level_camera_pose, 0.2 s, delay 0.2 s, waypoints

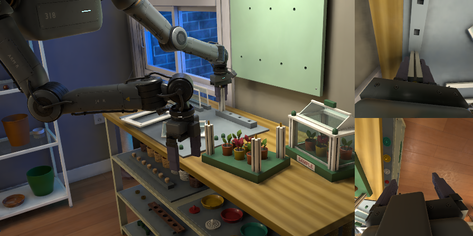R -12 467 1009, 0 100 0, -59 0 -81, 94. L 177 543 1850, 0 100 0, -90 0 -45, 27. Base. Camera 643, -2 32 95, 100 7 0
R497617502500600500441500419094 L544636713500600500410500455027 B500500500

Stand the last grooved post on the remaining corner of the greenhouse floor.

L544626713500600500411500455001
